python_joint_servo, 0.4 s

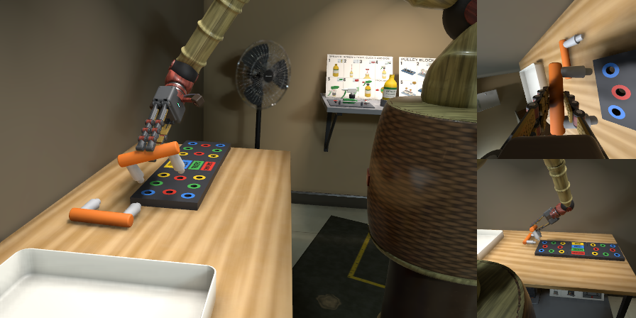R joints 10 61 11 71 59 67 -45, 727 105 160, -2 80 -60, -8 -60 -80, 31. Torso joints 364. Base. Camera 278 953 444, 24 -92 -31, -96 -27 3
arm.servo_j([0.167, 1.060, 0.188, 1.244, 1.024, 1.170, -0.785])
arm.gripper.move(0.031)
torso.move(0.364)
base.move(0.000, 0.000, 0.000)

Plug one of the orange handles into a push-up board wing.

arm.servo_j([0.336, 1.189, 0.247, 1.193, 1.282, 1.451, -1.042])
arm.gripper.move(0.000)
